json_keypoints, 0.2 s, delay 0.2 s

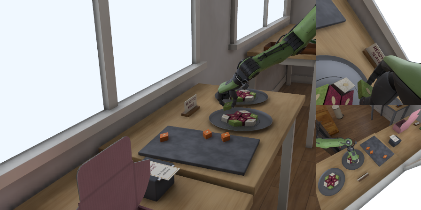R 336 -527 72, -31 -14 -94, 45 -89 -1, 16, tips 15 25 125, 15 68 126, 7 44 67, -10 42 59. Base. Camera 1461 480 622, -55 -76 -34, -80 60 -5
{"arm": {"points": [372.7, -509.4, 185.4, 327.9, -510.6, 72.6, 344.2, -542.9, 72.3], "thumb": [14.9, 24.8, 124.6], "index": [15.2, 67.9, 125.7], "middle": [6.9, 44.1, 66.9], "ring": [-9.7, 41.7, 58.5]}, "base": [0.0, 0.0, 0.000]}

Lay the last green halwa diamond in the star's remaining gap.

{"arm": {"points": [355.0, -533.2, 175.2, 312.5, -540.6, 62.8, 320.7, -560.3, 63.0], "thumb": [15.1, 30.4, 123.6], "index": [15.1, 62.5, 124.7], "middle": [6.8, 44.1, 67.7], "ring": [-9.7, 41.7, 58.4]}}
